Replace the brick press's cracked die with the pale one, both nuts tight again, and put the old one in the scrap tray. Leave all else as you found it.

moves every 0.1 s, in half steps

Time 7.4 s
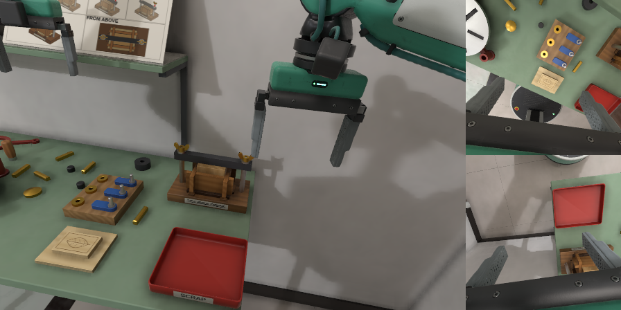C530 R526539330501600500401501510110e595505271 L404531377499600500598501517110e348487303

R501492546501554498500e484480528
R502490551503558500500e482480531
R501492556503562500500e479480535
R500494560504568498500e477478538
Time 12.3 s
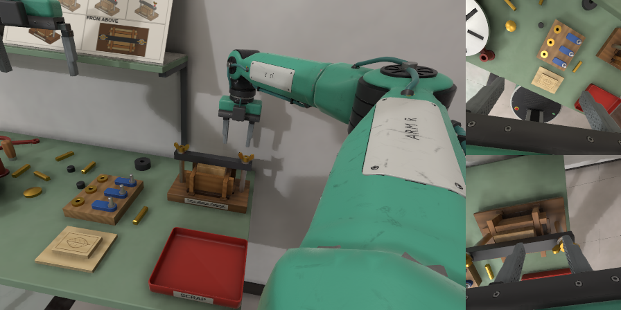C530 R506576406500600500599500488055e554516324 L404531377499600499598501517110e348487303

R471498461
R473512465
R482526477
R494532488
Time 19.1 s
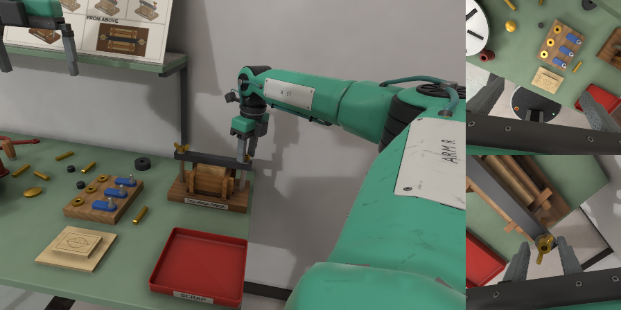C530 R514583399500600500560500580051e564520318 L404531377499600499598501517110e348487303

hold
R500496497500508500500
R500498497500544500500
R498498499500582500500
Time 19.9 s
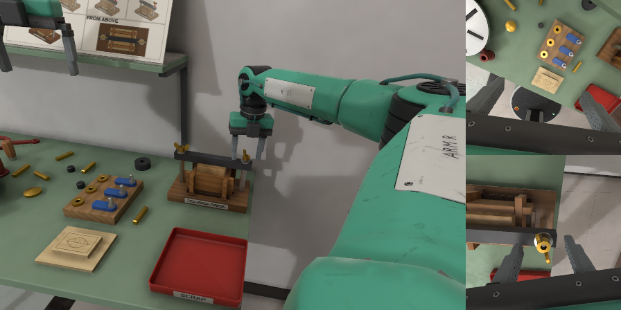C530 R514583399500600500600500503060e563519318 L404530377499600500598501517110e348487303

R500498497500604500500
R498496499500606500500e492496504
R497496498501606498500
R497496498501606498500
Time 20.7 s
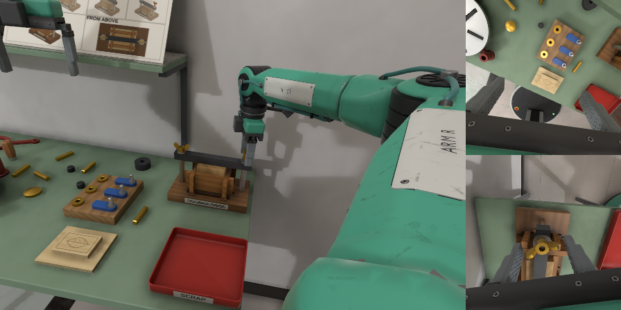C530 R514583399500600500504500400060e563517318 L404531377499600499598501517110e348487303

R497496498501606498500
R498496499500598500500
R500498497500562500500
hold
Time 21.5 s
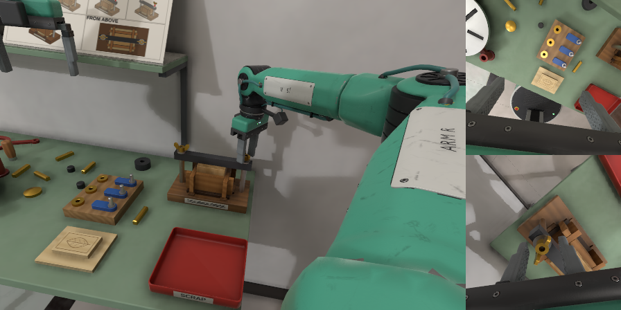C530 R514583399500600500440500420033e563516318 L404531377499600500598501517110e348487303

R498498499500500500467
hold
hold
R496498495500492500500
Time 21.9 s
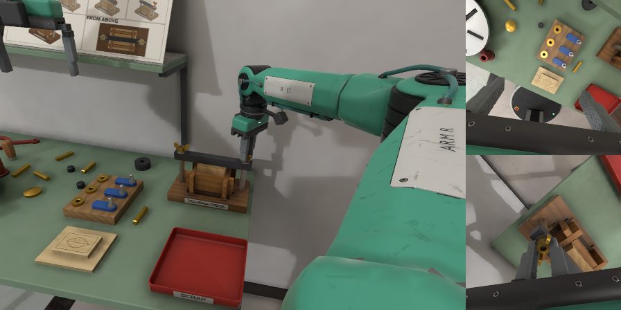C530 R514583399500600500440500420017e563516319 L404531377499600499598501517110e348487303

R496498495500454500500
R496498495500414500500e495502504
R496496495500394500500
R496496495499392502500
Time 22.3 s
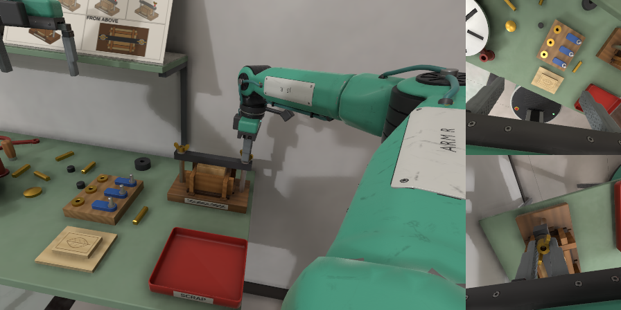C530 R514583400500600500488500401017e563516318 L404531377499600499598501517110e348487303

R498496493499392502500
R498496493500390500500
R498496493498390499500
R498496493498390499500e492504507
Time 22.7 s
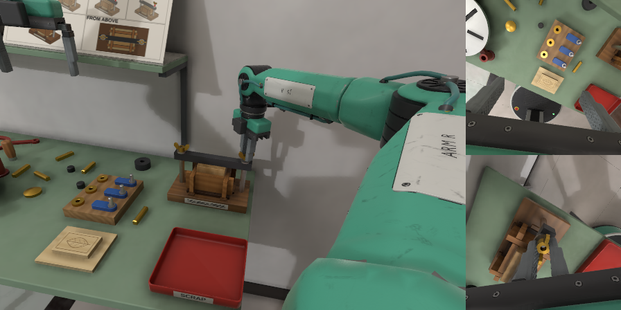C530 R514583400500600500563500422017e563518318 L404531378499600499598501517110e348487303

R498496493500390500500
R498496493499392502500
R498496493497390500500
R498494493498390499500e492504507
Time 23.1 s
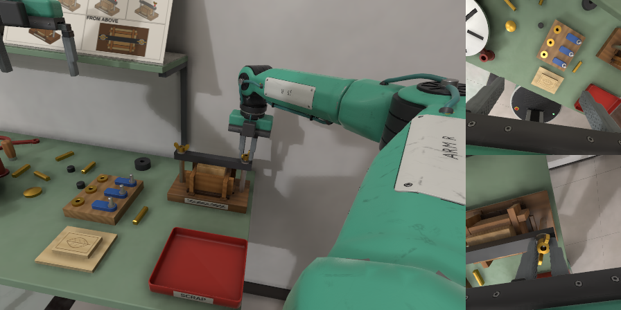C530 R514583400500600500600500491017e564519318 L404531378499600499598501517110e348487303

R498494493498390499500
R498494493498390499500
R498494493497390500500
R498494493499390502500e494502505
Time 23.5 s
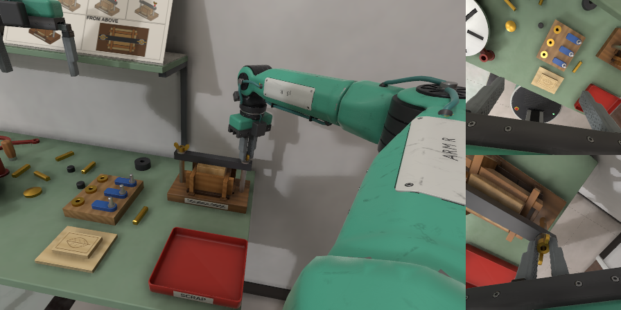C530 R514583400500600500575500566017e564520318 L404531378499600499598501517110e348487303

R498494493499390502500
R498494493498398499500
R498494493498436499500
R498494493499476502500
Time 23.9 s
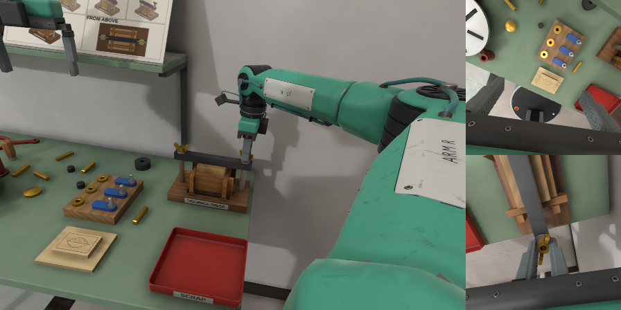C530 R514583400500600501519499598017e564520318 L404531378499600499598501517110e348487303

hold
hold
R498486493
R498480493
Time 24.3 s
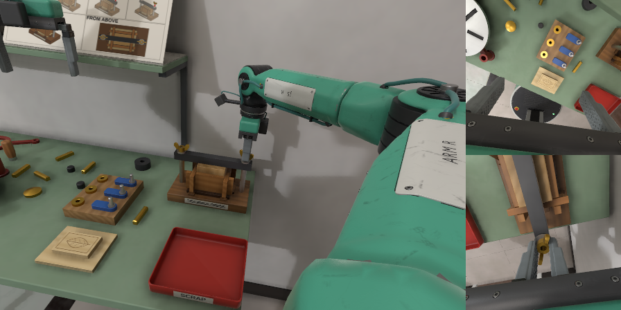C530 R514583400500600500517500599017e564520318 L404531378499600499598501517110e348487303

R498478493
hold
hold
R498486493
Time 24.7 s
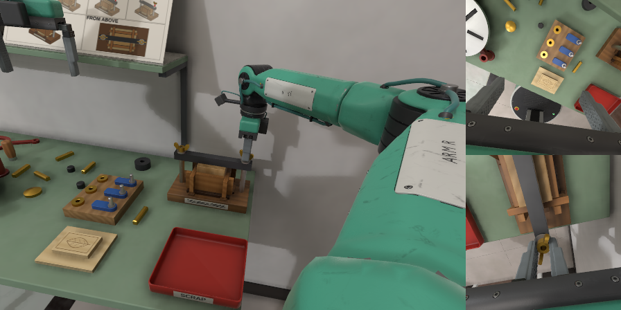C530 R514583400500600500517500599017e564520318 L404531378499600499598501517110e348487303

R498494493500492500500
R498494493498454499500
R498494493498412499500
R498494493498392499500e492504507
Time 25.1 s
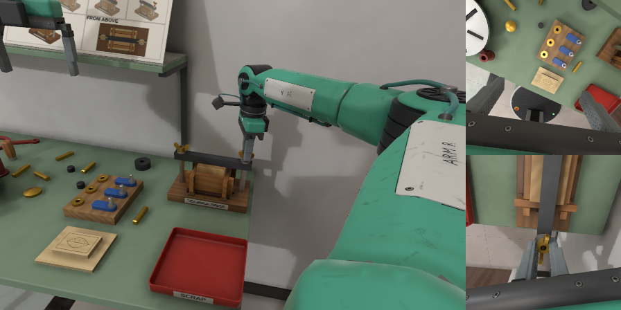C530 R514583400500600500475500597017e564521318 L404531378499600499598501517110e348487303

R498494493498396499500
R498488493497434500500
R499484494499474502500
R498484496
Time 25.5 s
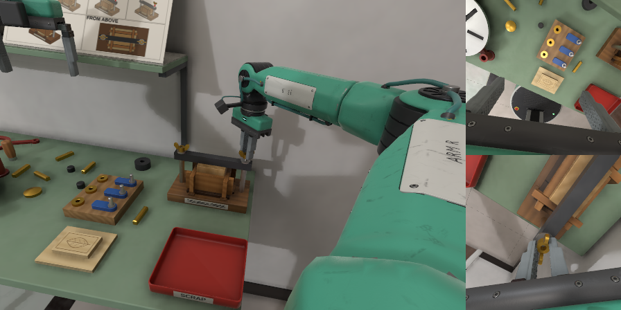C530 R514581399500600500439500579017e564521318 L404531377499600499598501517110e348486303

hold
hold
hold
hold
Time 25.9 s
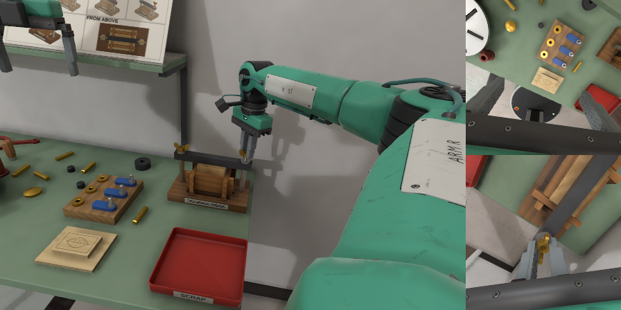C530 R514581399499600500439500579017e564520318 L404531377499600499598501517110e348487303

R497484490500512500500
R495474479500528500500
R495480464501548498500
R491498451500564500500
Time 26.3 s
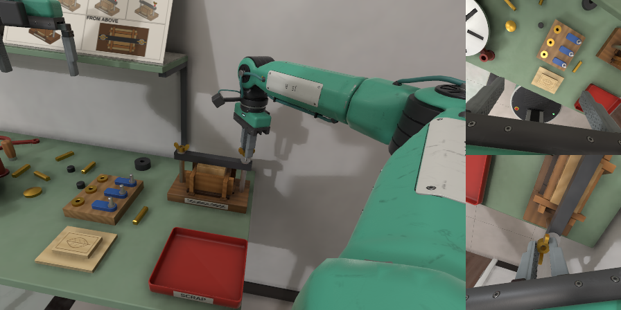C530 R513578394500600501462500592017e566519316 L404531377499600500598501517110e348487303

R493518450500574500500
R491530451500578500500
R492536454500578500500
R492540457500576500500e515510486
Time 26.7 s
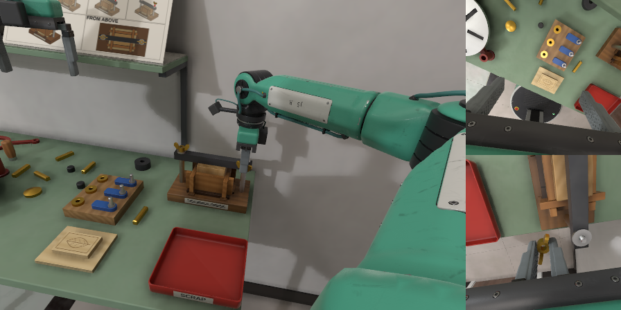C530 R512585384500600500518500598017e572522312 L404531377499600499598501517110e348487303

R495542459500576500500e509506492
R494542461500578500500
R495544464500578500500
R495544464500578500500
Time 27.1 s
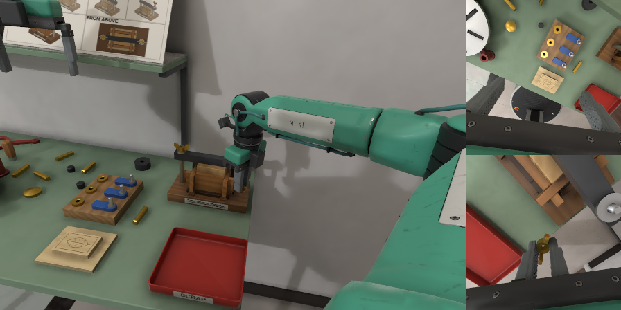C530 R511595377500600500569500573017e575524309 L404530377499600499598501517110e348487303

R493546462500578500500
R495546464500578500500
R493546465500576500500
R494546468501576498500
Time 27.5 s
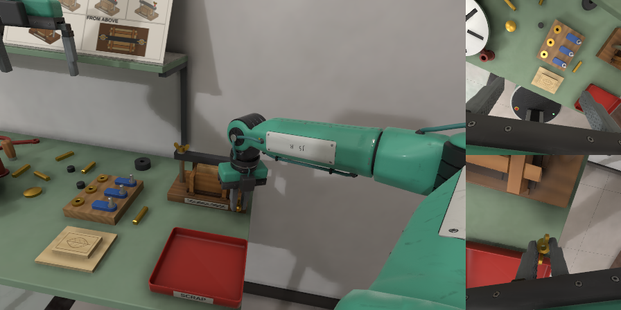C530 R510605369500600500597500524017e577528306 L404531377499600500598501517110e348487303

R496550472501576498500e501512498
R498552479502572501500
R498550486502550501500
R500548493500526500500
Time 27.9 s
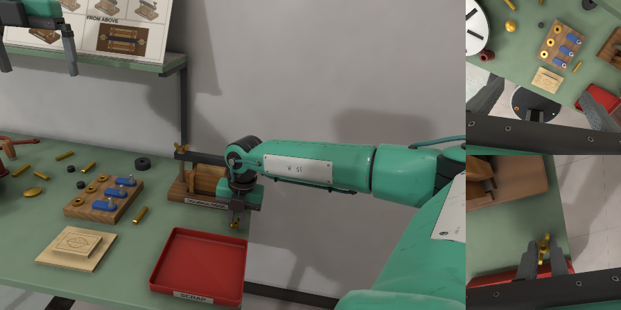C530 R510617366500600500598500480017e578531306 L404531377499600500598501517110e348487304

R498532499
R498516499
R497504498501500498500
hold
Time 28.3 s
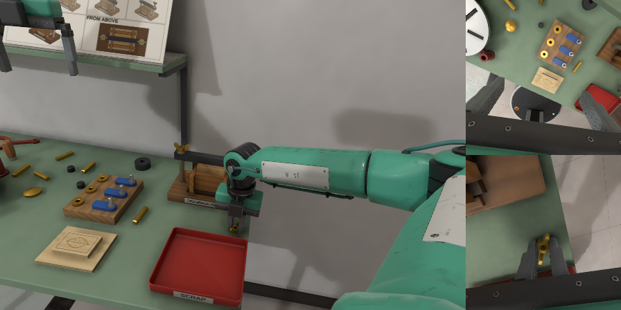C530 R510620366500600500597500477017e577533307 L404530377499600500598501517110e348487304

hold
R498504499500500500517
hold
hold
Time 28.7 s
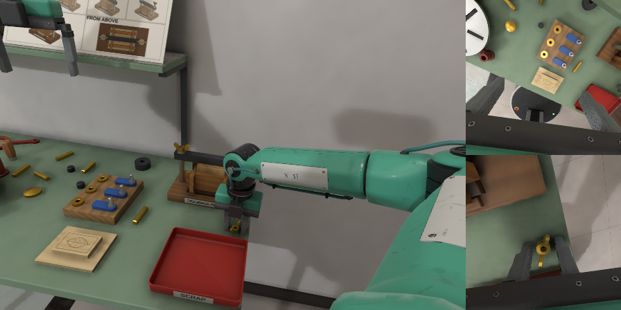C530 R510621366500600500597500477033e577533307 L404531377499600499598501517110e348487304

hold
R498494496500500500521
R497476498
R496452499
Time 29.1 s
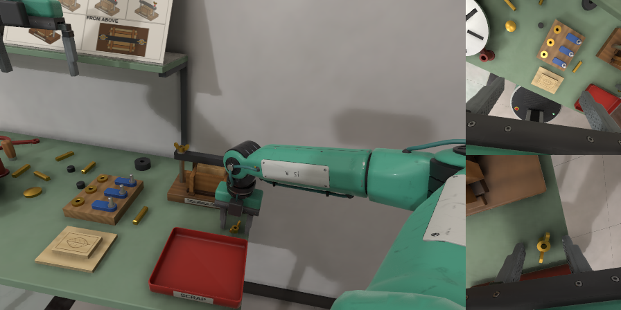C530 R510618366500600500597500477054e577533306 L404531378499600499598501517110e348487304

R490428507502498501500
R479414515500496503500
R464412528e478468526
R453414540499496502500
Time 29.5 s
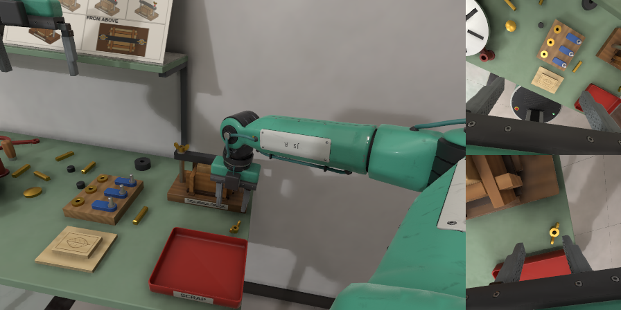C530 R505600370499600500598501479054e576527308 L404530377499600500598501517110e348487303

R445418547500494503500
R444420548
R443424550500496503500
R440426550500496503500
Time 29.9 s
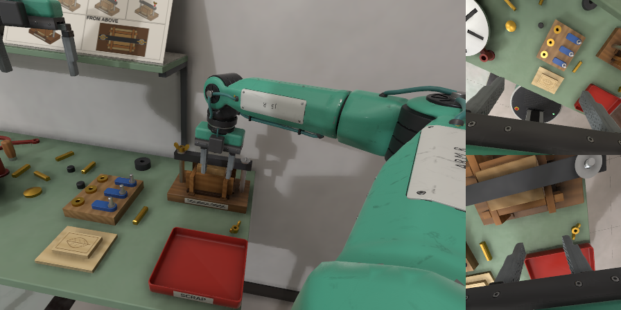C530 R493584381496600500598504483054e566522317 L404531377499600500598501517110e348487304

R436430552500494503500
R435436554502494501500
R436458557503496502500
R437480555503498502500e422490542
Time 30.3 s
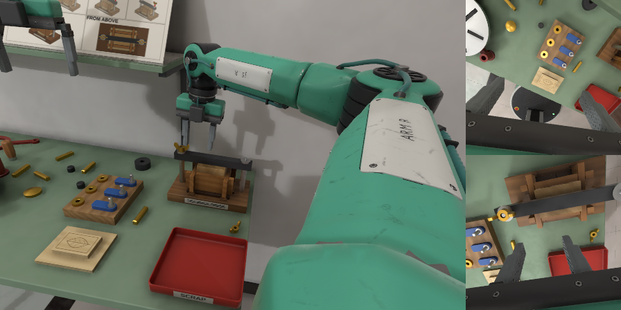C530 R479573394494600500599506486054e552518326 L404531377499600500598501517110e348487304

R457508538502498501500
R477522518502498501500
R494520505
R498506499
